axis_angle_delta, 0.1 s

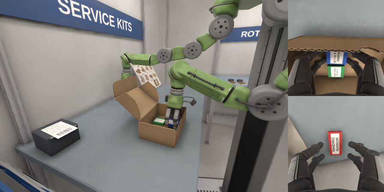R 661 -411 919, 4 -3 -100, 55 84 0, 64, tips 19 -40 147, 18 40 147, -18 40 147, -18 -41 147. L 335 31 879, 5 -2 -100, 34 94 0, 53, tips 19 37 146, 18 -32 146, -18 -33 147, -18 36 147. Base. Camera 417 619 1207, 10 -95 -31, -100 -10 -2

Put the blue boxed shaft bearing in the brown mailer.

right position: 0.1 -0.1 -3.3; rotation: -0.29 -0.93 -0.20 0.2; gripper: 4.5; thumb: 0.0 1.1 0.0; index: 0.0 -1.2 0.0; middle: 0.0 -1.2 0.0; ring: 0.0 1.2 0.0
left position: 0.1 0.0 1.5; gripper: 5.6; thumb: 0.0 0.1 0.0; index: 0.0 -0.2 0.0; middle: 0.0 -0.2 0.0; ring: 0.0 0.0 0.0
base: 0.0 0.0 0.0
